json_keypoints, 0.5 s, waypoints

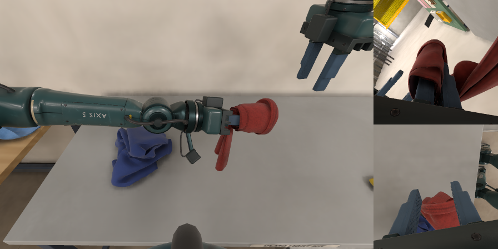R 451 -255 566, 1 0 -100, -98 -18 -1, 40. L 425 -143 477, 14 -97 -18, 85 21 -48, 6. Base. Head 0 41. Camera 114 0 737, 75 0 -66, 0 -100 0
{"right": {"points": [450.1, -254.6, 685.8, 480.9, -249.6, 566.1, 421.4, -260.5, 565.6]}, "left": {"points": [408.3, -26.0, 498.3, 435.5, -140.3, 470.7, 413.7, -145.6, 483.1]}, "base": [0.0, 0.0, 0.000], "head": [0.002, 0.720]}

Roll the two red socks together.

{"right": {"points": [450.0, -254.8, 685.9, 480.7, -249.7, 566.1, 421.2, -260.6, 565.6]}, "left": {"points": [407.9, -26.7, 498.9, 434.7, -141.6, 474.7, 414.8, -145.1, 477.8]}, "base": [0.1, 0.0, 0.000]}
